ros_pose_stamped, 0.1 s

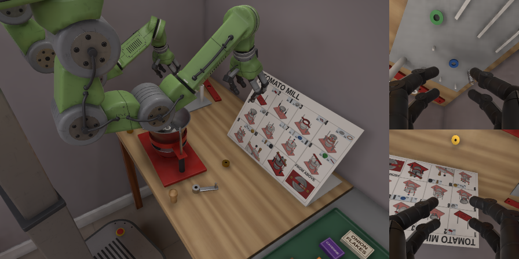R 524 -302 303, 31 0 -95, 0 100 0, 43, tips 19 -29 146, 18 30 146, -18 30 146, -18 -30 146. L 603 177 147, 28 11 -95, -34 94 1, 43, tips 18 30 147, 18 -30 147, -18 -30 147, -18 30 146. Base. Camera -143 -701 794, 55 52 -65, 69 -73 0
right_pose: {position: {x: 0.5237, y: -0.3025, z: 0.3029}, orientation: {x: 0.002, y: 0.988, z: 0.000, w: 0.157}}
right_gripper: {position: 0.0435}
right_thumb: {thumb_x: 0.0185, thumb_y: -0.0295, thumb_z: 0.1462}
right_index: {index_x: 0.0184, index_y: 0.0300, index_z: 0.1464}
right_middle: {middle_x: -0.0184, middle_y: 0.0300, middle_z: 0.1463}
right_ring: {ring_x: -0.0184, ring_y: -0.0296, ring_z: 0.1463}
left_pose: {position: {x: 0.6029, y: 0.1769, z: 0.1474}, orientation: {x: -0.172, y: 0.973, z: 0.030, w: 0.150}}
left_gripper: {position: 0.0435}
left_thumb: {thumb_x: 0.0184, thumb_y: 0.0297, thumb_z: 0.1466}
left_index: {index_x: 0.0184, index_y: -0.0298, index_z: 0.1465}
left_middle: {middle_x: -0.0184, middle_y: -0.0299, middle_z: 0.1467}
left_ring: {ring_x: -0.0184, ring_y: 0.0298, ring_z: 0.1464}
base: {forward: 0.0000, left: 0.0000, turn_left: 0.000}

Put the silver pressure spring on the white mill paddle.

right_pose: {position: {x: 0.5240, y: -0.3023, z: 0.3027}, orientation: {x: 0.002, y: 0.988, z: 0.000, w: 0.157}}
right_thumb: {thumb_x: 0.0185, thumb_y: -0.0302, thumb_z: 0.1464}
right_index: {index_x: 0.0184, index_y: 0.0303, index_z: 0.1464}
right_middle: {middle_x: -0.0184, middle_y: 0.0304, middle_z: 0.1464}
right_ring: {ring_x: -0.0184, ring_y: -0.0305, ring_z: 0.1464}
left_pose: {position: {x: 0.6370, y: 0.2163, z: 0.1276}, orientation: {x: -0.206, y: 0.966, z: 0.034, w: 0.154}}
left_gripper: {position: 0.0439}
left_index: {index_x: 0.0184, index_y: -0.0303, index_z: 0.1472}
left_middle: {middle_x: -0.0184, middle_y: -0.0300, middle_z: 0.1466}
left_ring: {ring_x: -0.0184, ring_y: 0.0295, ring_z: 0.1471}
base: {forward: -0.0001, left: 0.0000, turn_left: 0.000}
